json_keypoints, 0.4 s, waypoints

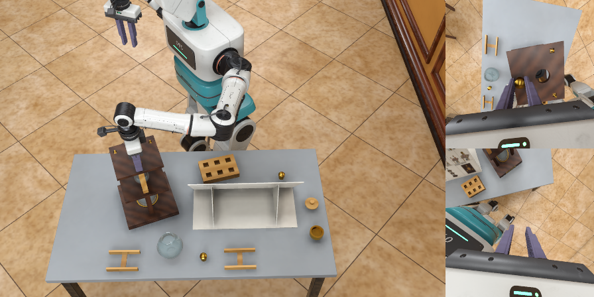R 290 -141 505, 0 0 -100, 56 -83 0, 32. L 518 286 355, 1 -1 -100, -30 -95 0, 27. Base. Camera 806 1252 1655, -34 -51 -79, -81 58 -2
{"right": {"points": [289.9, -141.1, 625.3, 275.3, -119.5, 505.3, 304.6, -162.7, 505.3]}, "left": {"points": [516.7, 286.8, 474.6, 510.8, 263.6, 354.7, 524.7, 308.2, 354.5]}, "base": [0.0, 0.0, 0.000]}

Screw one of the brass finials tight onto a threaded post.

{"right": {"points": [290.5, -140.6, 625.4, 275.8, -119.0, 505.3, 305.1, -162.3, 505.4]}, "left": {"points": [517.1, 288.2, 469.5, 508.2, 282.8, 349.5, 526.2, 291.4, 349.5]}}
